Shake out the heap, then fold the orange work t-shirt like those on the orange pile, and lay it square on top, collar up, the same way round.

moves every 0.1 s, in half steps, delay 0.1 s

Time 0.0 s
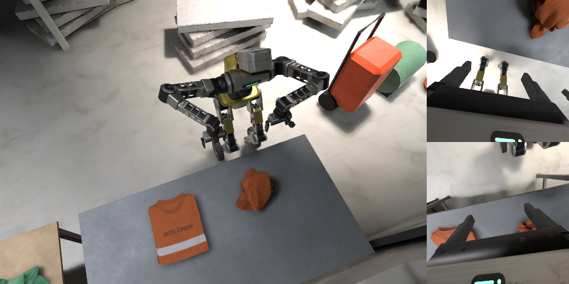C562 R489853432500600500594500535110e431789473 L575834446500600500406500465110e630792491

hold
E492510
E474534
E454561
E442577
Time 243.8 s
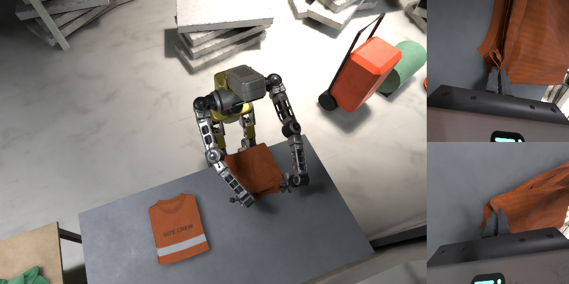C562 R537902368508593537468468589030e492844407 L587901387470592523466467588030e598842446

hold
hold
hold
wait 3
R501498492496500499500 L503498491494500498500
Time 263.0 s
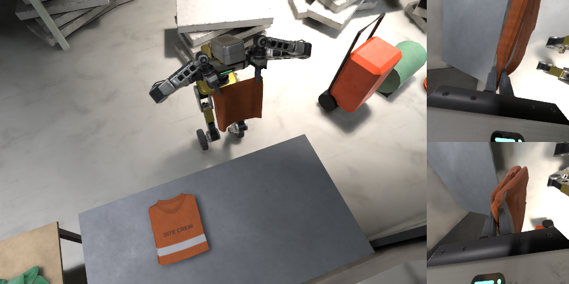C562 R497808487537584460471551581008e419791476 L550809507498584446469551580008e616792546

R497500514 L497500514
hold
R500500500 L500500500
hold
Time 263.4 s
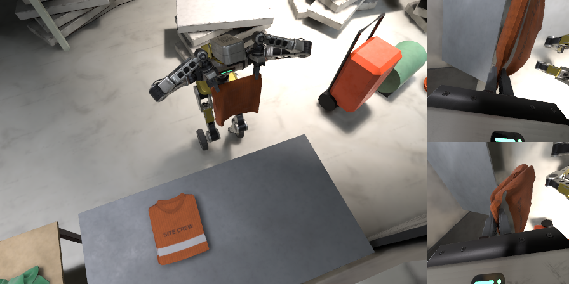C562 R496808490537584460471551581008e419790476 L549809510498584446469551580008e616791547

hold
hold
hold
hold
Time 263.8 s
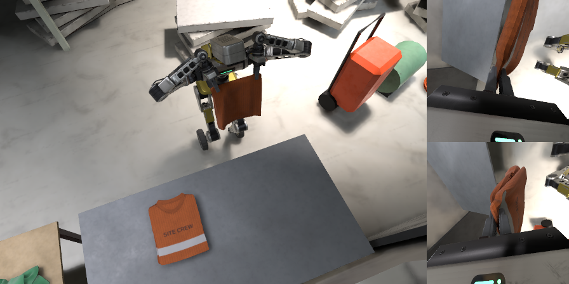C562 R496809490537584461471551581008e419790476 L549809510498584446469551580008e616791547

B500500498
B500500492
B500500484
B500500477
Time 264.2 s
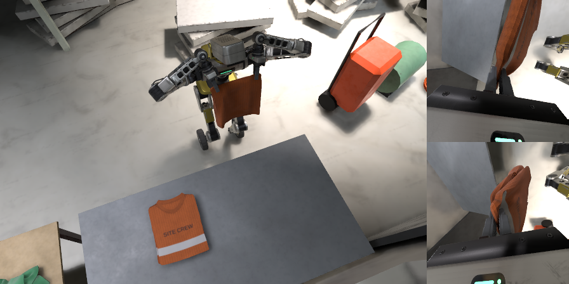C562 R495809490536584460472551582008e417790478 L548809509497584446470551581008e616791544

B500500470
B500500463
R498500499 B500500456
L498500499 B500500450
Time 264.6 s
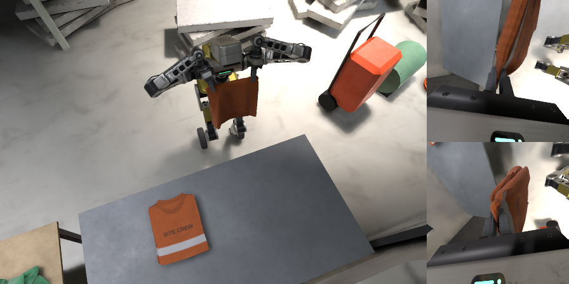C562 R487809491532584457480551584008e408790488 L542809504491584446478551583008e613791531

B500500445
B500500439
B500500434
B500500430
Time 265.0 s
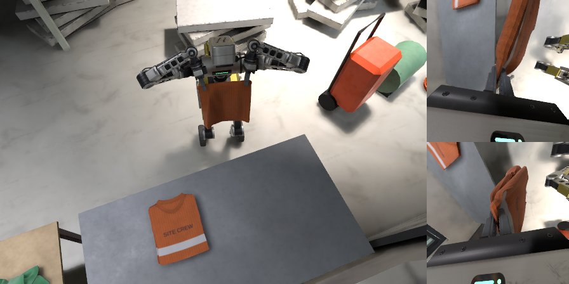C562 R474809494524584452496551586008e395790506 L531809497482584449493551586008e604791511

B500500427
L500500500500502500500 B500500424
B500500421
B500500419
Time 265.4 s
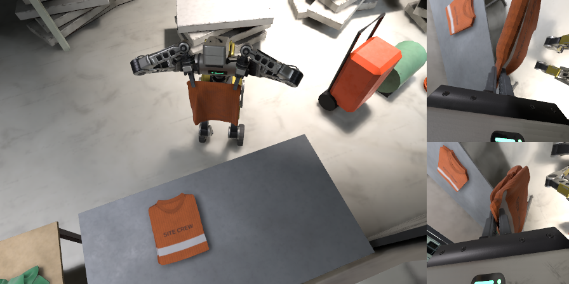C562 R459809501512584447515551585008e384790531 L514809492471584454513551585008e589792488

R498500502 B500500418
B500500417
B500500417
B500500419
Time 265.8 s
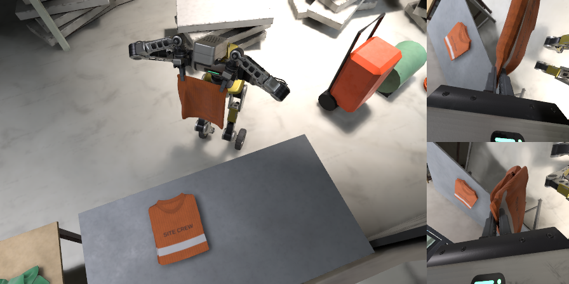C562 R444809513499584446536551578008e379791562 L495809490460584463534551579008e566792467

B500500421
B500500422
B500500425
B500500429
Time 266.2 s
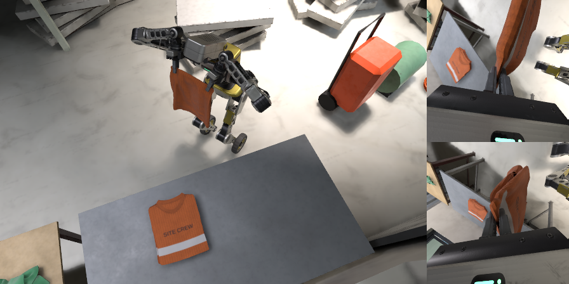C562 R433809528486584448554551567008e382791590 L477809493452584474552551569008e541792454

B500500433
B500500437
B500500442
B500500448
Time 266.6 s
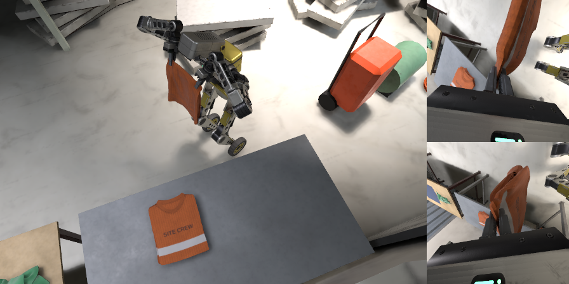C562 R427809542476584452566551555008e389791612 L463809499448584484565551557008e519792448

R501500498 B500500455
B500500461
B500500467
R500498500 B500500474
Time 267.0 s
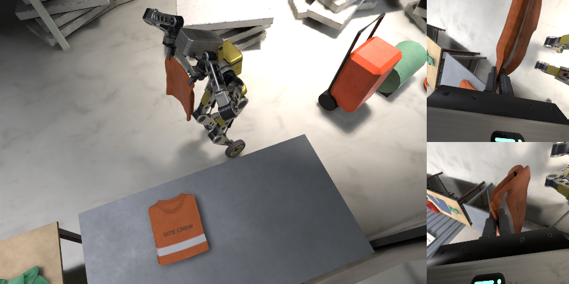C562 R424809552469584456573551546008e396790625 L455809504446584491572551547008e504792446

B500500482
B500500489
R501500498 L503500499
B505500499
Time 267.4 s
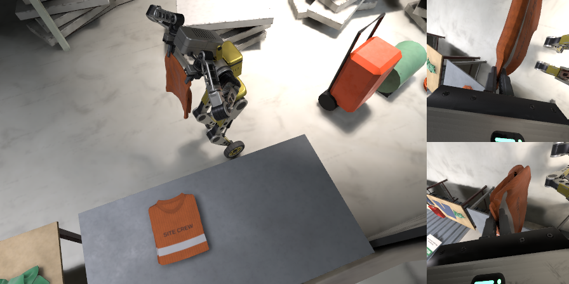C562 R424809555467584457575551542008e398790629 L452809506446584494574551544008e500792446

L501498498 B514500500
R497500498500500500500 B524500500
B533500500
B541500500
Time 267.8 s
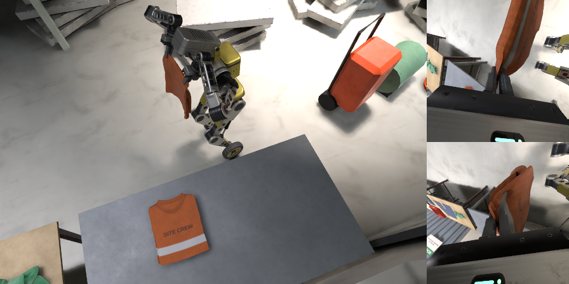C562 R418808552467584457575551542008e390790624 L446809503446584494574551544008e492792441

B549500500
B555500500
B560500500
B563500500
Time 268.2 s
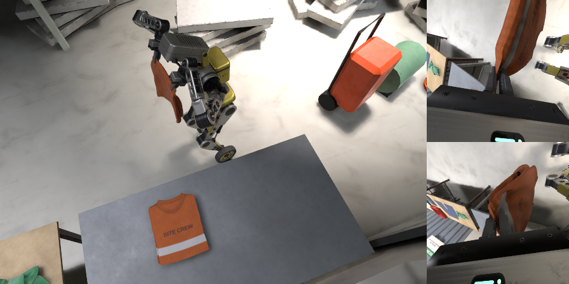C562 R398808541467584457575551542008e369790612 L426809491446584494574551544008e471792429

B566500500
B568500500
B568500500
B567500500
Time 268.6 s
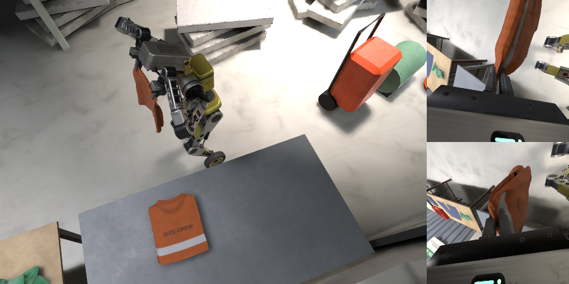C562 R372808526467584457575551542008e343790598 L401809477446584494574551544008e445792415

B565500501
B561500501
B556500500
B550500500
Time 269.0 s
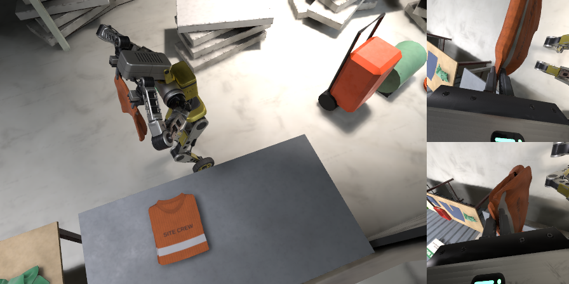C562 R348809512467584457575551542008e320790584 L376809463446584494574551544008e422792401

B543500500
B535500500
B527500500
B518500500
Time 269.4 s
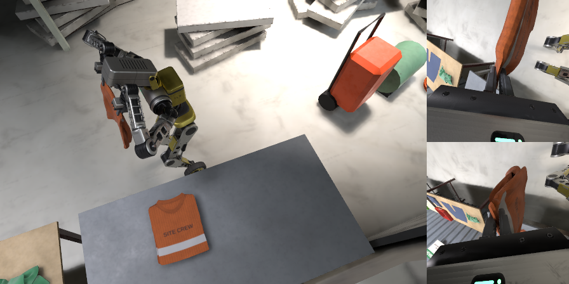C562 R332809503467584457575551542008e305790576 L360809454446584494574551544008e407792393

B508500500
B502500502
B501500508
B503500516
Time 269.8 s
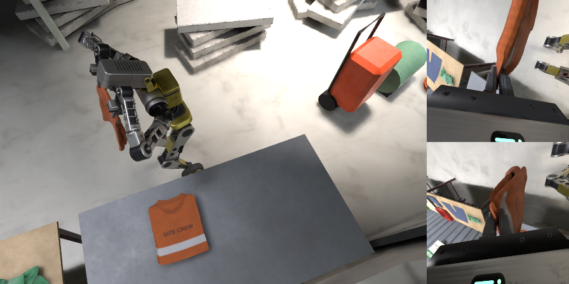C562 R330808501467584457575551543008e303790574 L358809452446584493574551544008e407792392

B506500523
B508500530
B510500538
L501500498 B511501544
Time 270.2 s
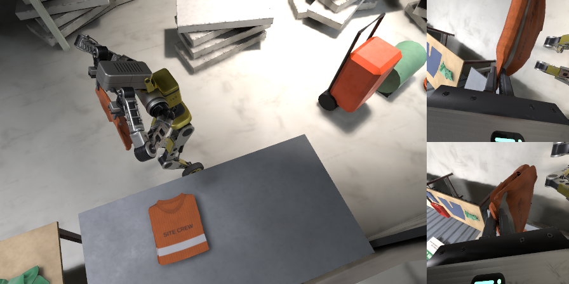C562 R328808494471584454571551548008e295790563 L361809447447584489570551550008e415792391

B512501550
R501500498 B513501556
B515500561
L500500500500498500500 B516501566
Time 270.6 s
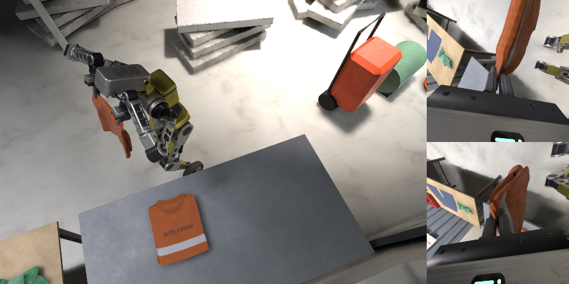C562 R328809479479584450563551559008e283790540 L367809438449584481561551560008e430792391

B517501570
B517501574
B518501577
R500500500 B519502580
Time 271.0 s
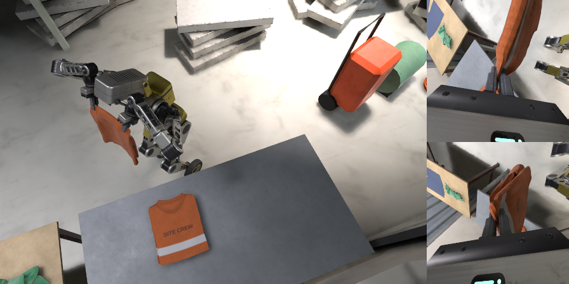C562 R330809461488584447550551570008e275790517 L376809428454584471548551571008e445791394

L502500499 B520502581
B520501582
B519501582
R500500500500498500500 B519502582
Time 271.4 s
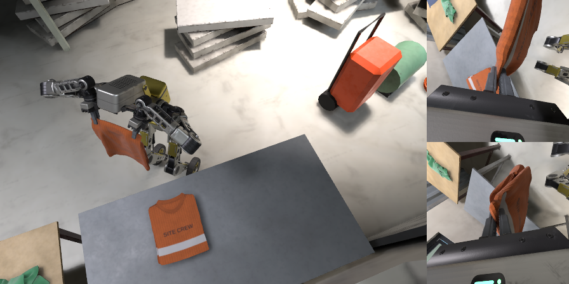C562 R339809436503584446529551581008e272790470 L393809418464584460527551582008e471792406

B519502581
R500498500 B519501579
B518501577
B518501574
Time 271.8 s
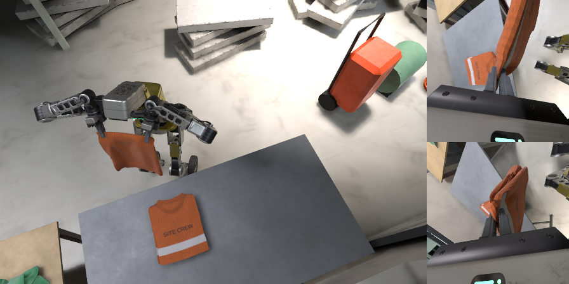C562 R351809420515584448510551586008e276790442 L408809413473584453508551586008e484792416

B517501570
B516501566
B514501561
B513501556
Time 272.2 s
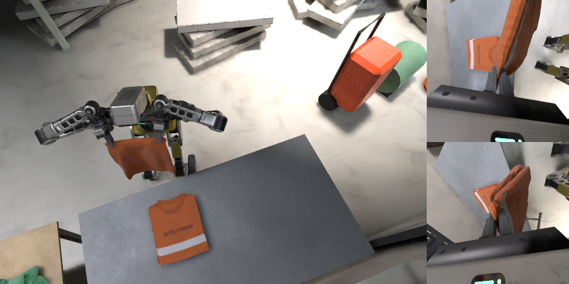C562 R368809405527584453489551586008e292790406 L424809412485584448488551585008e499792435

B512501550
B510500544
B509500537
R498500501 B507500530
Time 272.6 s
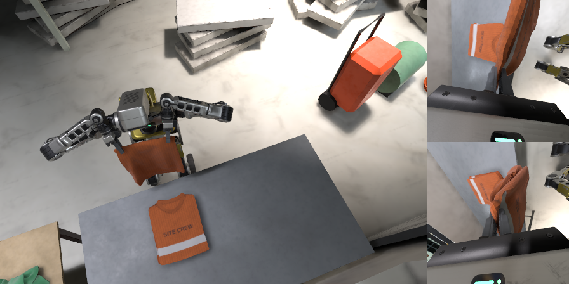C562 R380809398534584458477551583008e303790389 L434809413493584446475551582008e505792446

L498500499 B505500523
B504500516
B502500508
hold
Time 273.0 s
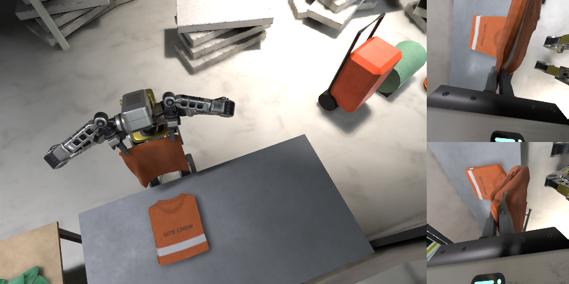C562 R385809395537584460472551581008e308791383 L438809414497584446470551581008e506791450

hold
hold
hold
hold
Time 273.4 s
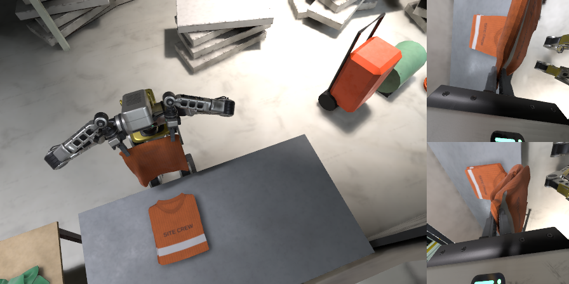C562 R385809395537584460472551581008e308791383 L438809414497584446470551581008e506791450

hold
hold
hold
hold
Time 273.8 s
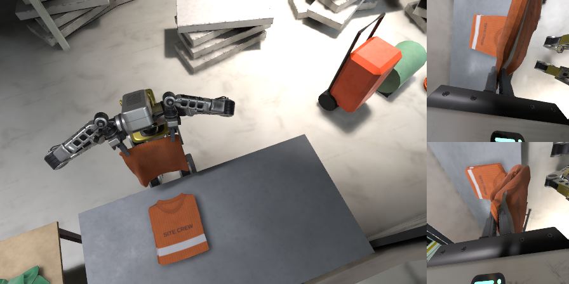C562 R385809395537584460472551581008e308791383 L438809414497584446470551581008e506791450

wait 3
B503500500
B513500499
B529500497
B543500495
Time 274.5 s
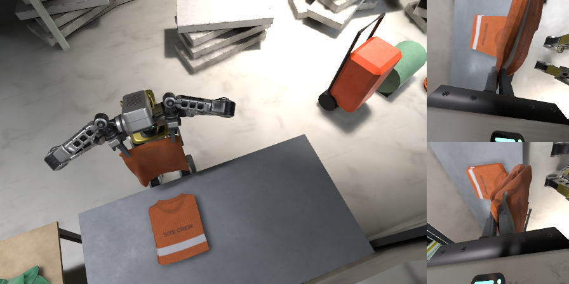C562 R386808391537584460472551581008e310791378 L440808410497584445470551581008e508791444

B552500495
B556500495
B554500495
B547499495
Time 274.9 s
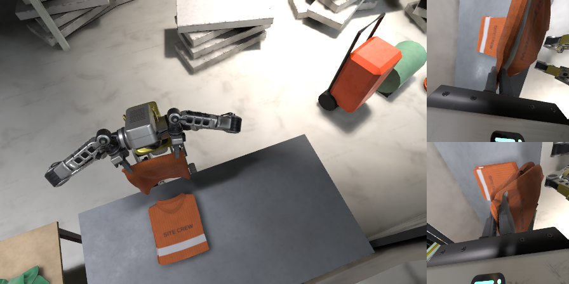C562 R393809367536584460473551582008e316791357 L447809385496584446471551581008e515791420

B536499497
B521500498
hold
hold
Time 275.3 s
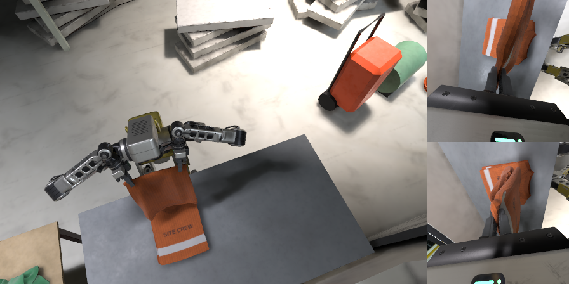C562 R396809357535584460474550582008e318791347 L450809374495584446472551582008e518791409

hold
hold
hold
hold
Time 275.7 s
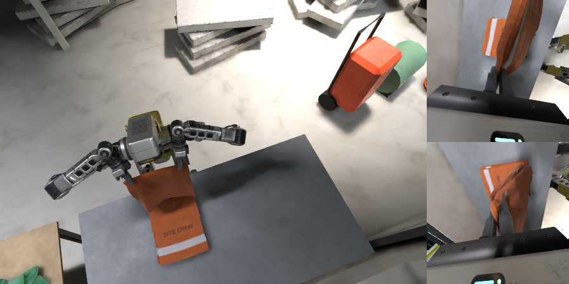C562 R396809358536584459474551582008e318791348 L449809375495584446472551581008e518791410

hold
hold
hold
hold
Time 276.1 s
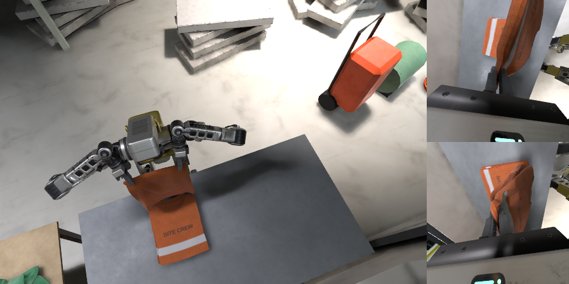C562 R396809358536584459474551582008e318791348 L450809375495584446472551581008e518791409

hold
hold
hold
hold
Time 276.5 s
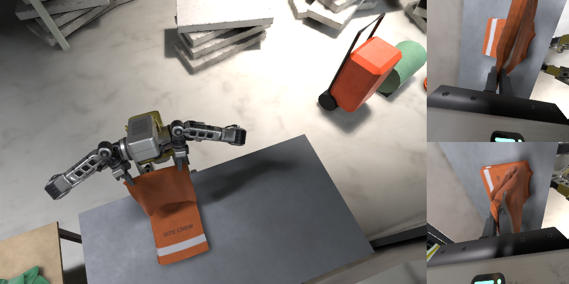C562 R396809358536584459474551582008e318791348 L450809375495584446472551581008e518791409

hold
hold
hold
hold
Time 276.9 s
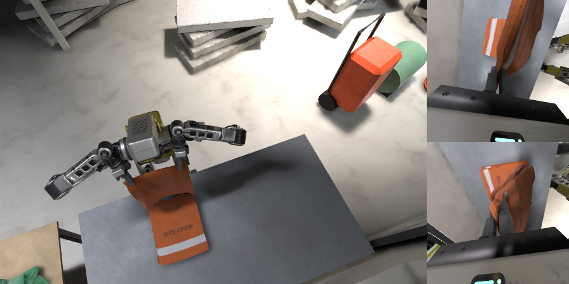C562 R396809358536584459474551582008e318791348 L449809375495584446472551581008e518791409

hold
hold
hold
hold
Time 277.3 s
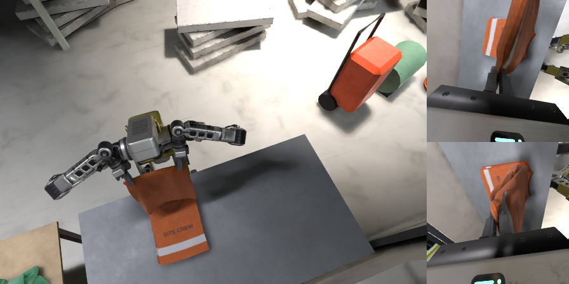C562 R396809358536584459474551582008e318791348 L449809375495584446472551581008e518791409

hold
hold
hold
hold
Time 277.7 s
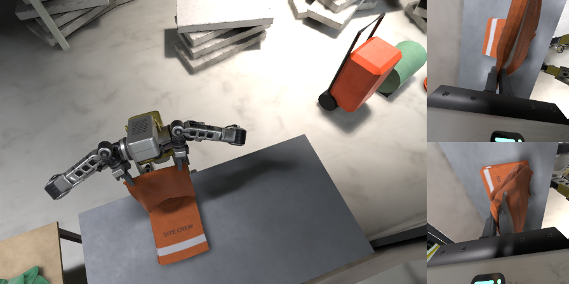C562 R396809358536584459474551582008e318791348 L449809375495584446472551581008e518791409

hold
hold
hold
hold
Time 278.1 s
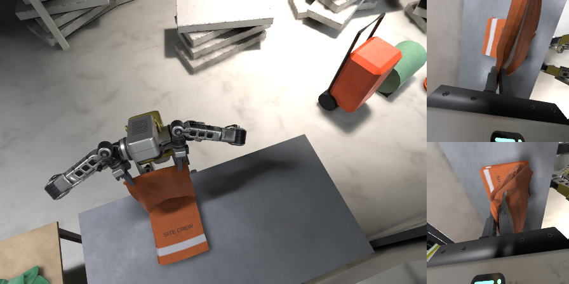C562 R396809358536584459474551582008e318791348 L449809375495584446472551581008e518791409

hold
hold
hold
hold
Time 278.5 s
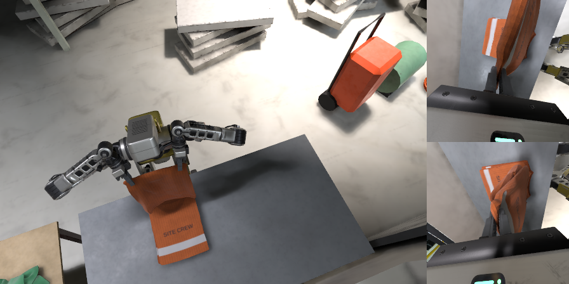C562 R396809358536584459474551582008e318791348 L449809375495584446472551581008e518791409

hold
hold
hold
hold
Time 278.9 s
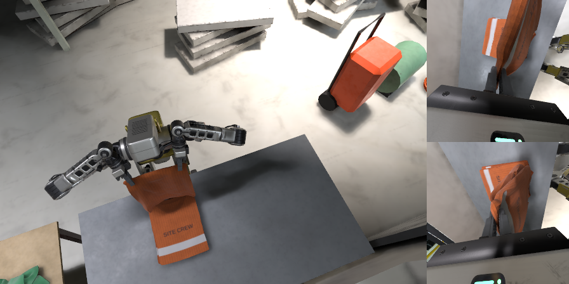C562 R396809358536584459474551582008e318791348 L449809375495584446472551581008e518791409

hold
hold
hold
hold
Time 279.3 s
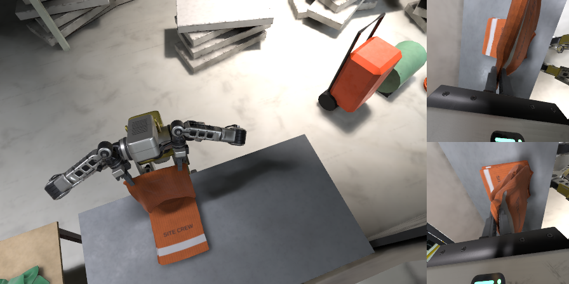C562 R396809358536584459474551582008e318791348 L449809375495584446472551581008e518791409

hold
hold
hold
hold
hold
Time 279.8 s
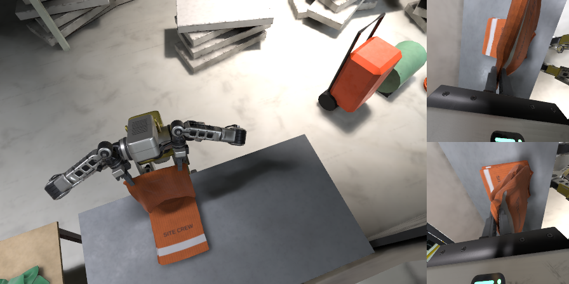C562 R396809358536584459474551582008e318791348 L449809375495584446472551581008e518791409

hold
hold
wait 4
L500500500
R499506502 L499506502
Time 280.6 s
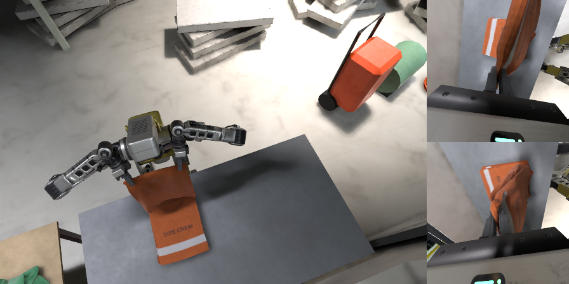C562 R396809358536584459474551582008e318791348 L449809375495584446472551581008e518791409

R499514502 L499514502
R501524503 L501522503
R501528504 L501528503
R499530502 L501530503
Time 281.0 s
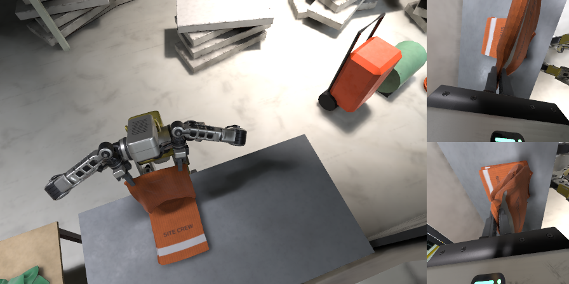C562 R396813358536584459474551582008e318792347 L450812376495584446472551581008e519793410

R500532500498500499500 L500532500
R500532500500500500500 L500532500
R501532498 L501530498
R502532494502500501500 L502530494502500501500
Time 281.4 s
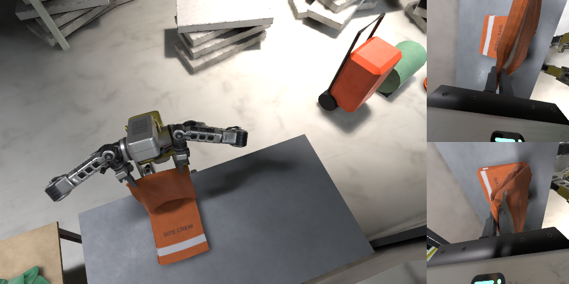C562 R396819358536584459474551582008e317795346 L450820376495584446472551581008e521796410

R502530492504500501500 L503530490504500501500
R504526487506500502500 L504528487504500501500
R506522481506500502500 L506524481506498502500
R505520477505500504500 L507520477506498502500
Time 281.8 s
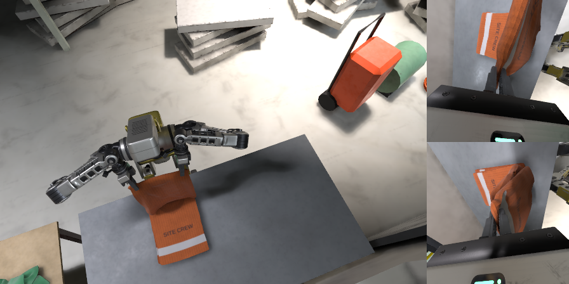C562 R397826356535586462474548584008e316799344 L450826373495585448472549583008e522801408

R505518477505500504500 L508518475506500502500
R507518477506500502500 L509516478506500502500
R508518475 L509518478506500502500
R508518475504500501500 L508518475504500501500
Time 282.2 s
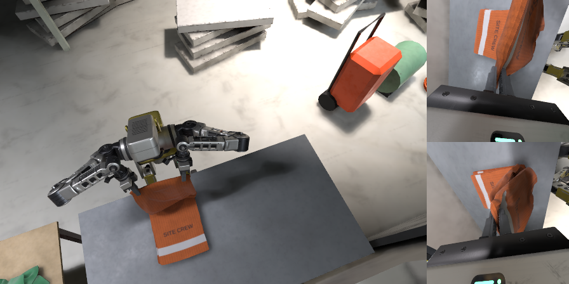C562 R398830351533588465473544586008e316803343 L452830368494588452471544585008e523805407

R508518475506500502500 L508518475504498501500
R508516475506500502500 L508516475505498504500
R508516475504500501500 L508516475505500504500
R507518477504498501500e498508499 L508518475504500501500
